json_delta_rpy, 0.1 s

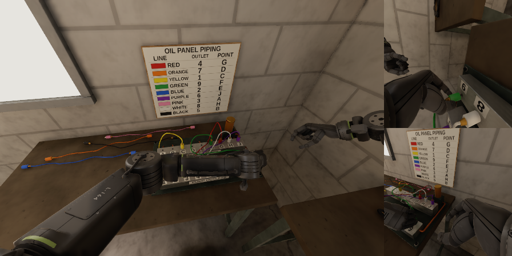R 491 -401 176, -17 56 -81, 96 28 0, 17, tips 12 19 104, 13 60 105, 6 37 62, -8 34 55, -18 33 50. L 486 -249 71, 68 7 -73, -6 100 3, 5, tips 11 -27 104, 13 -51 106, 6 -38 52, -8 -36 47, -18 -35 43. Base. Head 0 42. Camera 137 -3 571, 74 0 -67, 0 -100 0

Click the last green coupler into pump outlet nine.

{"left": {"rotation": {"roll": -0.3, "pitch": 3.7, "yaw": 0.3}, "grip": 0.00}}
